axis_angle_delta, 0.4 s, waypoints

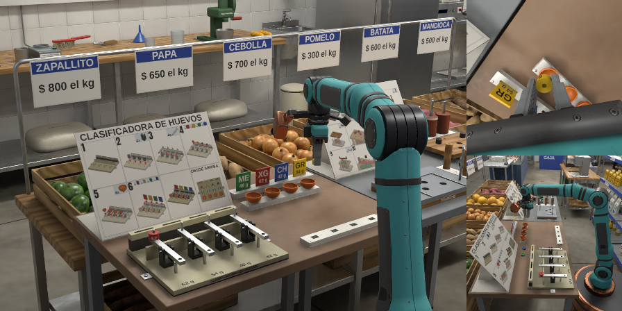R 744 -196 110, 0 0 -100, -91 42 0, 25. Camera -841 872 767, 85 -42 -32, -44 -90 0

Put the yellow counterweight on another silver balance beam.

position: -5.7 15.5 1.3; rotation: 0.01 0.01 -1.00 13.3; gripper: 1.5
